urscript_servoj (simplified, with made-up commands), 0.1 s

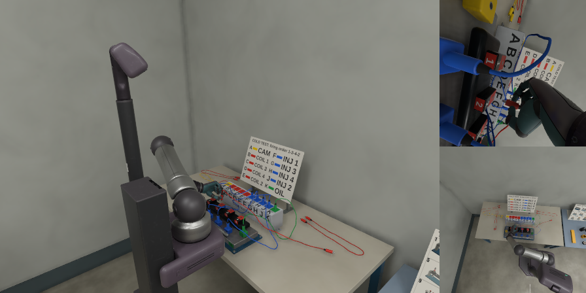R joints -78 69 -21 84 112 -57 -110, 471 342 136, 45 -79 -42, 87 49 0, 2, tips 18 34 106, 19 57 108, 6 46 62, -10 44 55, -22 42 50. Torso joints 806. Base. Camera -348 -735 903, 57 76 -32, 79 -61 -4
servoj([-1.3624, 1.2024, -0.3708, 1.4638, 1.9589, -0.9898, -1.9151])
rq_move(249)
set_thumb([0.018, 0.034, 0.106])
set_index([0.019, 0.057, 0.108])
set_middle([0.006, 0.046, 0.062])
set_ring([-0.010, 0.044, 0.055])
set_little([-0.022, 0.042, 0.050])
set_torso([0.806])
set_base([0.000, 0.000, 0.0000])

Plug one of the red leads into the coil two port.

servoj([-1.3617, 1.2115, -0.3700, 1.4606, 1.9576, -0.9880, -1.9084])
rq_move(255)
set_thumb([0.019, 0.042, 0.102])
set_index([0.020, 0.048, 0.103])
set_little([-0.021, 0.042, 0.050])
